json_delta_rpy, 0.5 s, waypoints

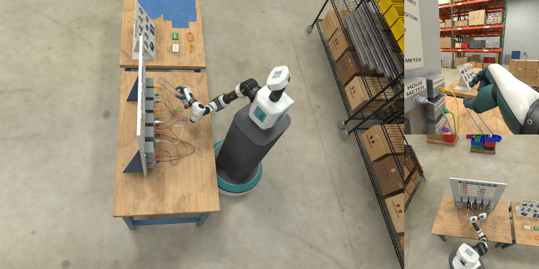R 361 -509 322, 29 -78 -56, -53 -61 58, 16, tips 14 25 125, 15 69 125, 7 44 74, -10 40 66, -21 39 60. Base. Camera 1130 363 1968, -37 -28 -88, -76 64 12

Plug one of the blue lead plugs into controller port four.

{"arm": {"position": {"x": -0.3, "y": 0.6, "z": 0.4}, "rotation": {"roll": -0.1, "pitch": 0.0, "yaw": 0.0}, "thumb": {"thumb_x": 0.1, "thumb_y": 0.1, "thumb_z": 0.0}, "index": {"index_x": -0.7, "index_y": -0.1, "index_z": 0.3}, "middle": {"middle_x": -0.3, "middle_y": -0.4, "middle_z": -0.4}, "ring": {"ring_x": 0.0, "ring_y": 0.0, "ring_z": 0.2}, "little": {"little_x": 0.2, "little_y": 0.0, "little_z": 0.0}}, "base": {"forward": -17.8, "left": -34.4, "turn_left": -1.6}}
